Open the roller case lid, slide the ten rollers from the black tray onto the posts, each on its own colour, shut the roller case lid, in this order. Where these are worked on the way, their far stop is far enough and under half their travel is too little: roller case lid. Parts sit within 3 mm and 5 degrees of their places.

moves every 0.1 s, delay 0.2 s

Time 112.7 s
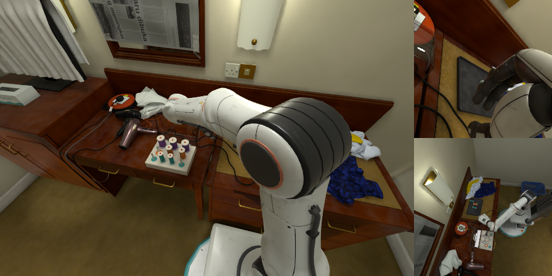C548 R509638390528596498564483575028t521542676i534591678m509592678r486557594l469555585e522536283 E513548

R565515521510523507500
R566517521510523507500
R565519519510522506500
R566520519510523506500
R565522518510523506500
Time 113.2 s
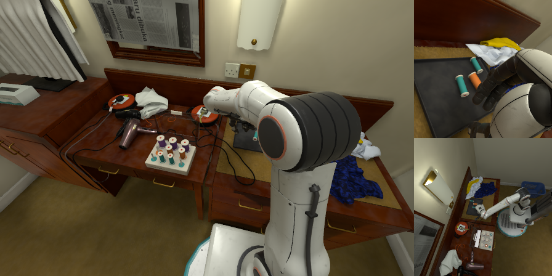C548 R544645402511599505592488538028t521542676i534591678m509592678r486557594l469555585e531538292 E513548

R564523517511522505500
R559522513511520504500
R550518509509517503500
R535513506507512502500
R521508503504507500500
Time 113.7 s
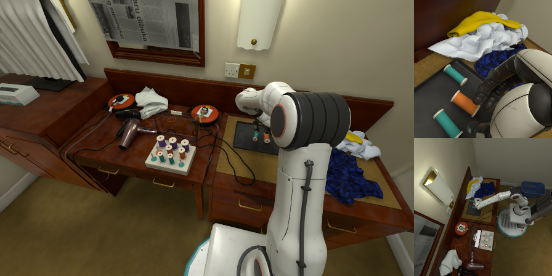C548 R578657412503598520600497496028t521542676i534591678m509592678r486557594l469555585e541546306 E513548

R509503501502503499500
hold
hold
hold
hold
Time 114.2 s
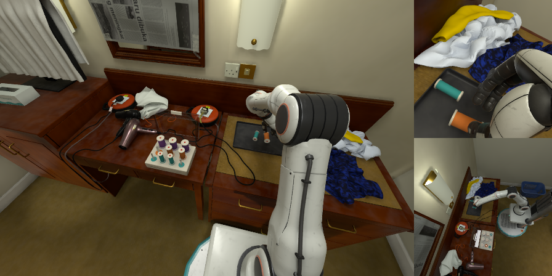C548 R588661415504597526599500484029t521542676i534591678m509592678r486557594l469555585e545549309 E513548

hold
R499500498
hold
R500499499
hold
hold
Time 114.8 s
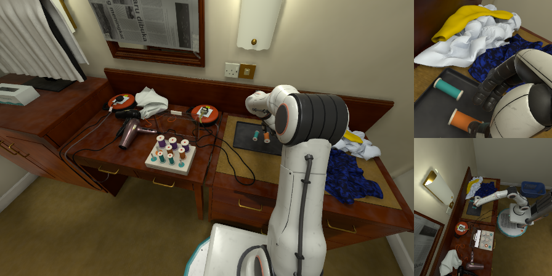C548 R588661415505597526599500484029t521542676i534591678m509592678r486557594l469555585e545549309 E513548

R500513499t500497500i500503500m500503500
R501525499t500496500i500504500m500504500
R501527499
R500520499
R500516499
R500513499
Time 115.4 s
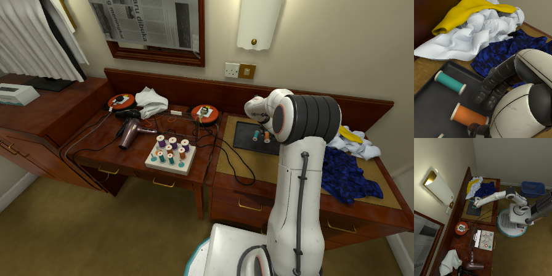C548 R588669415504597525599500484036t521538676i534595678m509595678r486557594l469555585e545552313 E513548

R500509499
R500506499
hold
Rm500500501
hold
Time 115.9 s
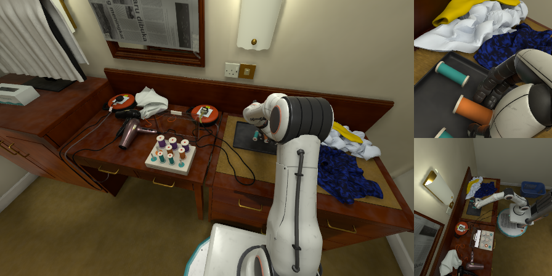C548 R588676415505597525599500484036t521538676i534595678m509595677r486557594l469555585e545555316 E513548

hold
Rt501505500i500494500m500496501
Rt501504500
Rt500504500i500494500m500495500
Rt500503500i500494500m500495500
Rt500499500i500499500m500495500
Rm500495500
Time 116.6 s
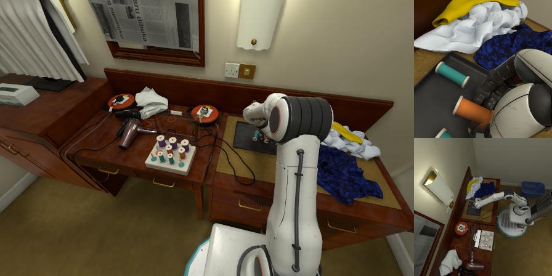C548 R588676415505597525599499484027t521542676i534589678m509590678r486557594l469555585e545555316 E513548

Rt500504499i499497499m500500499l501500499
Rt501509498i499495499m500500499r500500497l501501497
Rt501512498i499494499m500499499r500500496l501501496
Rm500497499r500500496l501501496
R500498499i499494498r500500496l501501496
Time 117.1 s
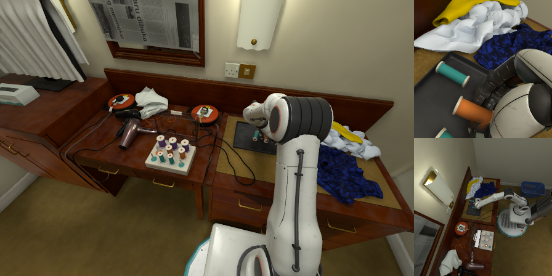C548 R588676415505597526599499484025t521542676i533587678m509588677r486557592l470556583e545555316 E513548

R500494499r500500496
R498485498t500507498r500501496l500501497
R495473497499498500500t501506499i500495499m499498500r500501496l500501497
R484466493496493498500r500501496l500501497
R470465488492487495500t501507498r499501496l500501497
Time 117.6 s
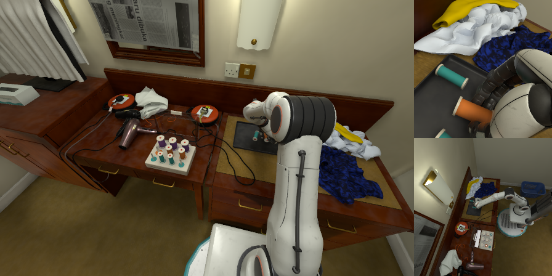C548 R587672414505597525599500484024t521542677i533587678m509588677r486558586l470557577e545554314 E513548

R457469483489481493500t501508498m500497499r499501497l500501497
R449475480488477492500t501510497i499495498r499501497
R444479478487474490500i499494498m500496498r500502498
R441480477487473489500
R441481478487473489500t502509498r500502499
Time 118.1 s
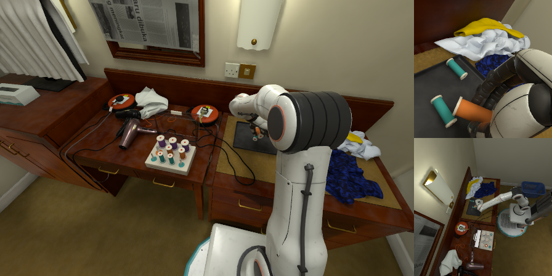C548 R567656406511599511598487517024t521543676i534587678m509589678r486559580l469559573e538543302 E513548

R439482478487472488500
R439483478488471487500
R438484479488471487500
R437486481489472486500
R437488482490472485500
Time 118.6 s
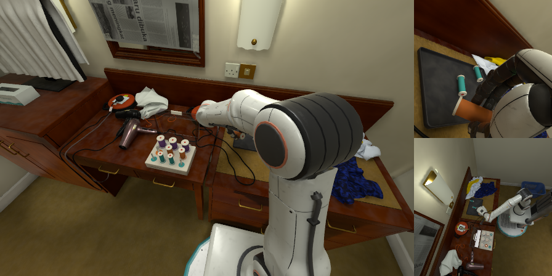C548 R535646394533594501570475567024t521543676i534587678m509588677r486561580l469559573e528537288 E513548

R437490484491472484500
R435492485491473484500
R434494486492474483500
R434495488494474482500
R434497490495476482500
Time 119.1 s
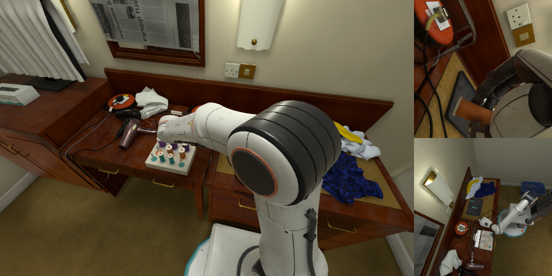C548 R501639385560580509518476595024t521543676i534587678m509588677r486561580l469559573e518536281 E513548

R434498491495477482500
R433500493497478481500
R434501494499480482500
R434503496499481482500
R436503497500483482500
